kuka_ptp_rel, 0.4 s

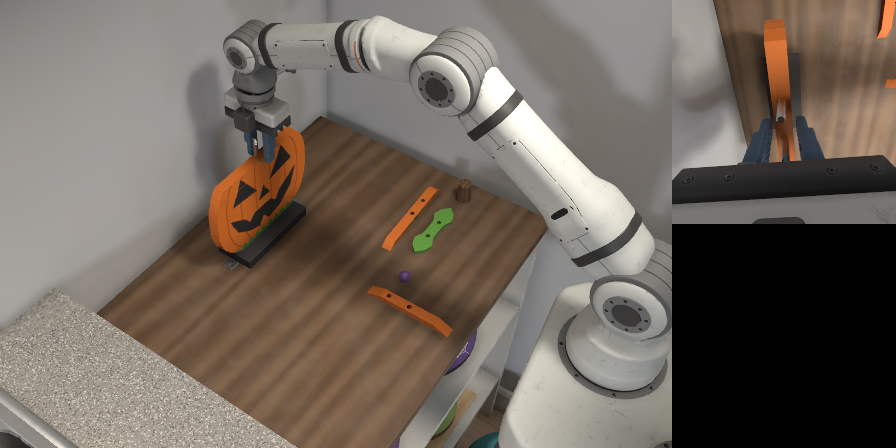R joints 6 49 62 0 69 -89, 740 -72 206, -1 0 -100, -99 12 1, 28. Torso joints 506. Base. Camera 106 820 1168, 32 -60 -73, -88 -48 0

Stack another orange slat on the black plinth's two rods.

PTP_REL {A1 0.78, A2 -4.27, A3 -2.35, A4 0.01, A5 6.61, A6 -0.81}
